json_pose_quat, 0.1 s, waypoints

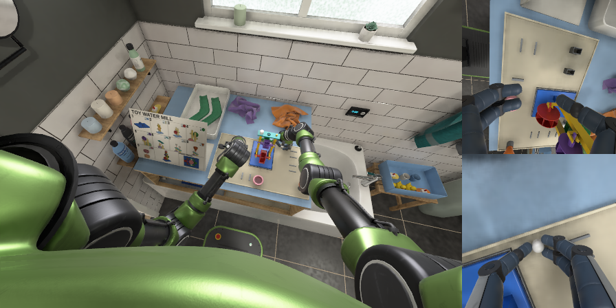R 696 -178 28, 15 -12 -98, -23 -97 9, 13, tips 0 -19 146, 12 12 147, -12 11 147. L 498 71 175, 17 3 -98, 98 9 18, 48, tips 0 33 130, 12 -32 131, -12 -32 131. Base. Camera 97 15 929, 47 10 -88, 21 -98 0
{"right": {"position": [0.696, -0.178, 0.028], "rotation": [0.053, 0.989, -0.110, 0.081], "gripper": 0.013, "thumb": [0.000, -0.019, 0.146], "index": [0.012, 0.012, 0.147], "middle": [-0.012, 0.011, 0.147]}, "left": {"position": [0.498, 0.071, 0.175], "rotation": [0.054, 0.670, 0.737, 0.070], "gripper": 0.048, "thumb": [0.000, 0.033, 0.130], "index": [0.012, -0.032, 0.131], "middle": [-0.012, -0.032, 0.131]}, "base": [0.000, 0.000, 0.000]}

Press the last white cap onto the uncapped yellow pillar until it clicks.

{"right": {"position": [0.695, -0.179, 0.032], "rotation": [0.057, 0.989, -0.109, 0.080], "gripper": 0.000, "thumb": [0.000, -0.014, 0.145], "index": [0.012, 0.008, 0.146], "middle": [-0.012, 0.007, 0.147]}, "left": {"position": [0.499, 0.071, 0.175], "gripper": 0.047}}
